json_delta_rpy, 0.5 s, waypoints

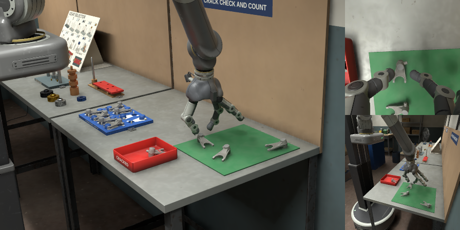R 562 -112 65, 5 16 -99, 100 -5 4, 31, tips 0 -28 176, 30 124 157, 0 26 178, -30 124 157. Base. Camera -252 -1370 652, 46 82 -34, 86 -50 -5

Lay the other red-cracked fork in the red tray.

{"arm": {"position": {"x": 0.3, "y": 1.7, "z": -34.1}, "rotation": {"roll": -0.1, "pitch": -0.2, "yaw": -0.2}, "thumb": {"thumb_x": 0.0, "thumb_y": 0.1, "thumb_z": 0.2}, "index": {"index_x": 0.0, "index_y": -0.4, "index_z": 0.4}, "middle": {"middle_x": 0.0, "middle_y": 0.1, "middle_z": -0.1}, "ring": {"ring_x": 0.0, "ring_y": -0.8, "ring_z": 0.6}}}
